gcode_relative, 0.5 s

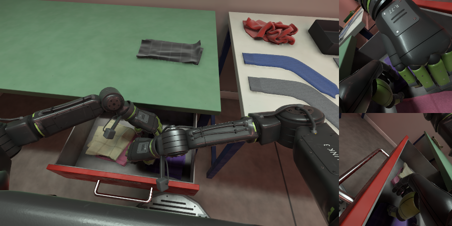R 267 131 712, 6 5 -100, 0 100 5, 34, tips 15 22 124, 21 71 125, 4 71 125, -13 72 121, -28 74 109. L 369 128 707, 0 4 -100, -1 100 4, 34, tips 15 -22 124, 21 -72 126, 4 -71 126, -12 -72 121, -27 -74 109. Base. Head 7 56. Camera 93 10 1296, 56 7 -83, 12 -99 0

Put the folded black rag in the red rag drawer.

T1 G91 G1 X-0.9 Y4.3 Z28.2 A0.5 B0.1 C0.0 S34.2
T2 G91 G1 X-1.0 Y3.7 Z27.8 A0.0 B0.0 C0.0 S34.2
